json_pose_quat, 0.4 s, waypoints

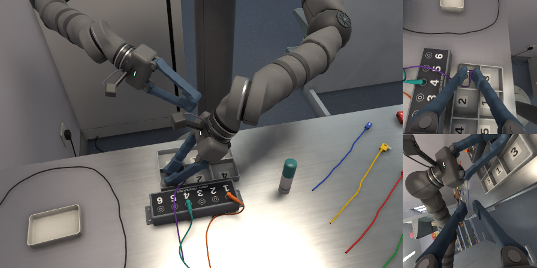R 568 77 122, 19 90 -39, -6 -38 -92, 14. L 709 66 22, 23 -57 -79, -93 -37 -1, 13. Camera 1134 256 632, -67 -19 -72, -25 97 -2
{"right": {"position": [0.568, 0.077, 0.122], "rotation": [0.551, -0.829, 0.075, -0.062], "gripper": 0.014}, "left": {"position": [0.709, 0.066, 0.022], "rotation": [0.181, 0.781, -0.533, 0.270], "gripper": 0.013}}

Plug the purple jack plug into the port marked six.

{"right": {"position": [0.569, 0.076, 0.122]}, "left": {"position": [0.708, 0.066, 0.018], "rotation": [0.181, 0.785, -0.529, 0.267], "gripper": 0.007}}
